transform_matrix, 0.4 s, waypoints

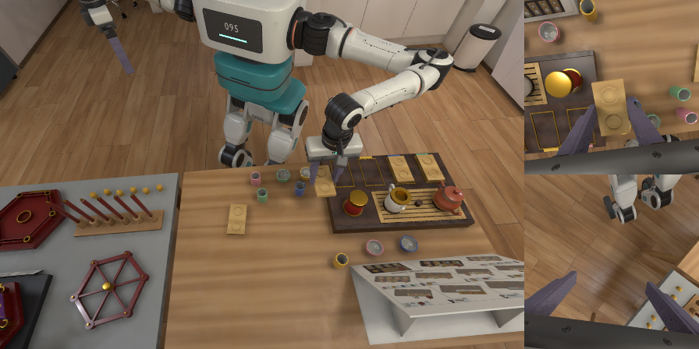R 325 -326 301, 0 0 -100, 51 86 0, 128. L 360 414 142, 1 0 -100, 54 -84 0, 55. Base. Camera 793 468 783, -47 -29 -83, -48 88 -3
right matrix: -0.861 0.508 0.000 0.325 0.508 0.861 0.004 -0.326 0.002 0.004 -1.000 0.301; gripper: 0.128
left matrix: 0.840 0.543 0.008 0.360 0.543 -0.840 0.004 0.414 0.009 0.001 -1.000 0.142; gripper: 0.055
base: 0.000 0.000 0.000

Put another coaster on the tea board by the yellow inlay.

right matrix: -0.861 0.508 0.001 0.325 0.508 0.861 0.003 -0.326 0.000 0.004 -1.000 0.301
left matrix: 0.858 0.514 0.001 0.242 0.514 -0.858 -0.002 0.502 0.000 0.002 -1.000 0.142; gripper: 0.045
